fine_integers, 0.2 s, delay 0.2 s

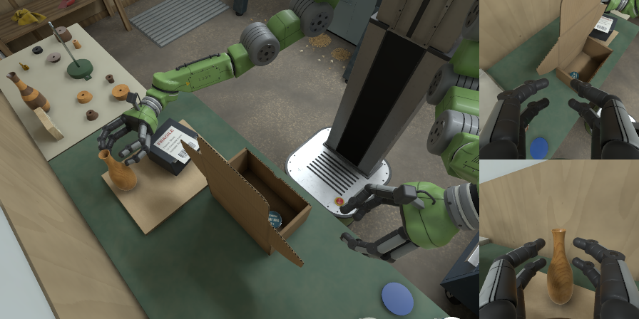R 823 -256 1000, 89 45 3, 45 -90 0, 43, tips 18 -29 147, 18 30 147, -18 30 147, -18 -30 146. L 593 261 1111, 43 -51 -75, -77 -64 0, 32, tips 18 24 146, 18 -24 146, -18 -24 146, -18 24 146. Base. Camera 828 266 1610, -31 -41 -86, -75 66 -5
82317,-25569,100024,-19292,-4557,-19948,4258,1842,-2880,14660,1842,2979,14654,-1842,2970,14657,-1842,-2998,14638,59350,26059,111053,24330,-11345,9280,3213,1842,2419,14644,1842,-2394,14627,-1842,-2393,14627,-1842,2360,14610,0,0,0

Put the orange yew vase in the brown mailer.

84120,-24695,100135,-19338,-4548,-19951,3050,1842,-2198,14527,1842,2021,14528,-1842,2012,14531,-1842,-2092,14513,59304,26047,111086,24322,-11348,9291,3238,1842,2403,14598,1842,-2378,14617,-1842,-2380,14617,-1842,2388,14617,-15,14,1
